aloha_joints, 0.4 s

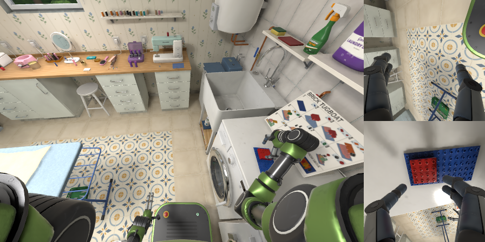R joints 43 8 120 22 -94 151, 430 -488 926, -1 0 -100, -100 10 1, 72, tips 0 -45 145, 12 44 147, -12 44 147. L joints -7 -34 73 -2 -34 8, 202 220 512, 72 0 -69, -69 0 -72, 126, tips 0 75 145, 12 -74 147, -12 -74 147. Torso joints 595. Base. Head 0 52. Camera 107 -1 1595, 62 0 -78, 0 -100 0
[-0.121, -0.593, 1.283, -0.027, -0.585, 0.142, 1.00, 0.000, 0.075, 0.145, 0.012, -0.074, 0.147, -0.012, -0.074, 0.147, 0.744, 0.138, 2.092, 0.392, -1.645, 2.641, 0.57, 0.000, -0.045, 0.145, 0.012, 0.044, 0.147, -0.012, 0.044, 0.147, 0.595, 0.000, 0.000, 0.000, 0.001, 0.899]

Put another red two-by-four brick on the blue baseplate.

[-0.125, -0.593, 1.282, -0.028, -0.585, 0.147, 1.00, 0.000, 0.075, 0.145, 0.012, -0.074, 0.147, -0.012, -0.074, 0.147, 0.800, 0.166, 2.114, 0.444, -1.722, 2.598, 0.40, 0.000, -0.033, 0.145, 0.012, 0.032, 0.147, -0.012, 0.032, 0.147, 0.596, 0.000, 0.000, 0.000, 0.002, 0.899]
